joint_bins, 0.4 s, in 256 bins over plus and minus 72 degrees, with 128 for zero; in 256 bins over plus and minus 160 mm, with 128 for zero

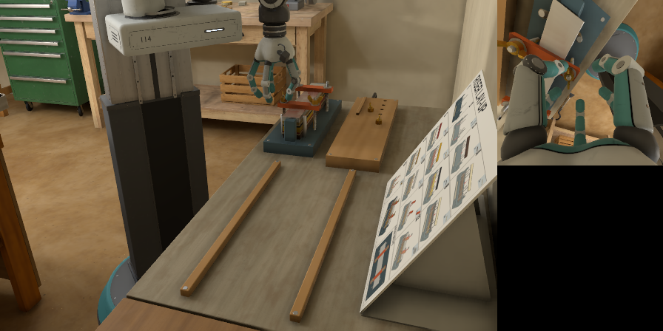R joints -49 21 140 0 19 -152, 277 252 95, 0 0 -100, -93 -37 0, 70, tips 0 -43 147, 41 -13 146, 25 35 147, -25 35 146, -41 -13 147. Torso joints 815. Camera 1382 -329 491, -82 37 -44, 43 90 -5

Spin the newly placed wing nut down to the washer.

126 124 136 128 124 130 115 128 128 128 128 128 128 128 128 128 128 128 128 128 128 128 128
